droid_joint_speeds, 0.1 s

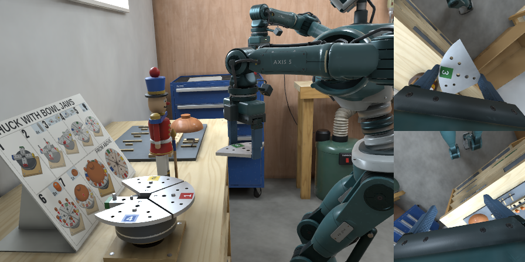R joints 116 34 -90 104 -66 98 -108, 402 -108 283, 0 0 -100, 0 100 0, 110. L joints 80 121 -78 128 96 -90 66, 211 484 141, 0 0 -100, -85 53 0, 88. Torso joints 407. Base. Camera -112 1199 403, 52 -81 -26, -85 -52 -6

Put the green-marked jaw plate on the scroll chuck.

[0.01, -0.02, 0.00, 0.00, 0.01, 0.00, 0.02, 0.00, 0.00, 0.01, -0.02, -0.02, 0.00, 0.02, -0.03, 0.29, 0.000, 0.162, 0.135, 0.41]
